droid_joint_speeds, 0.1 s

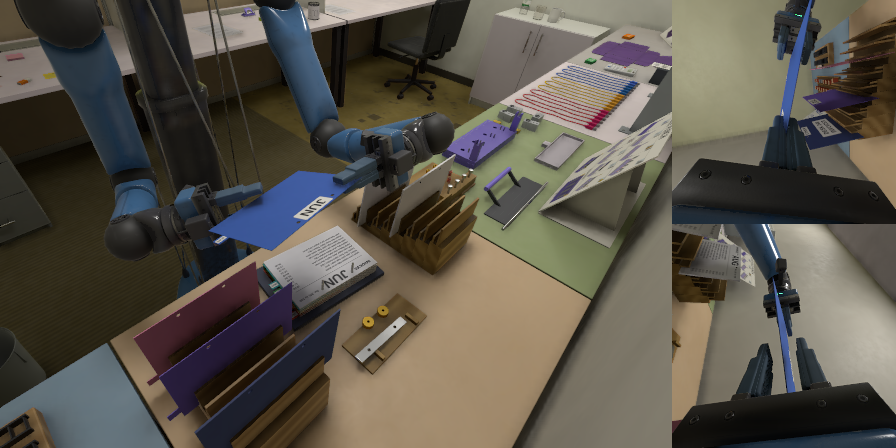R joints 18 -10 123 98 -72 5, 460 -120 268, 52 82 24, -34 -6 94, 32. L joints -1 28 94 88 -96 13, 554 -14 308, -8 -99 -8, 34 5 -94, 5. Torso joints 675. Base. Camera 869 -364 656, -50 53 -68, 70 72 5

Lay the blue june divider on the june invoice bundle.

[0.00, -0.01, 0.00, 0.02, 0.01, -0.02, 1.00, 0.00, 0.00, 0.01, 0.00, 0.00, 0.00, 1.00, 0.000, 0.000, 0.000, 0.00]
